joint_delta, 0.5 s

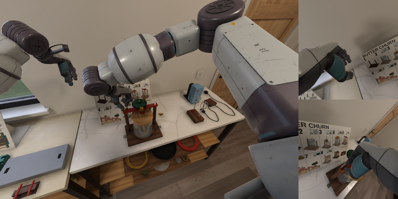R joints 121 21 -114 113 79 -98 145, 610 -28 256, 1 1 -100, 55 -83 0, 0, tips 21 45 151, 24 74 153, 9 54 88. L joints 88 46 -58 101 56 -88 47, 774 224 380, 0 0 -100, -100 -3 0, 36, tips 21 -30 153, 34 -86 155, 9 -86 154. Torso joints 547. Base. Head -18 40. Camera 139 -26 677, 73 -24 -64, -31 -95 0

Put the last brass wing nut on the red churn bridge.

R556509519549563479519511t500492502i499505502m500501503 L499500499499500501499499t500499500i500500500m500500500 B500500500 E501500
